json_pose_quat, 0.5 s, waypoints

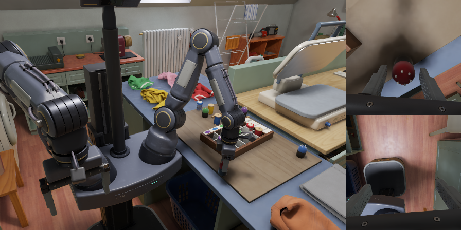R 371 -247 1136, 0 0 -100, 0 -100 0, 110. L 282 340 911, 0 0 -100, 75 -66 0, 55. Base. Camera 813 -304 1598, -71 49 -50, 55 84 4
{"right": {"position": [0.371, -0.247, 1.136], "rotation": [0.000, -1.000, 0.001, 0.000], "gripper": 0.110}, "left": {"position": [0.282, 0.340, 0.911], "rotation": [0.000, 0.911, 0.412, 0.000], "gripper": 0.055}, "base": [0.000, 0.000, 0.000]}

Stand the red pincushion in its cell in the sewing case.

{"left": {"gripper": 0.032}}
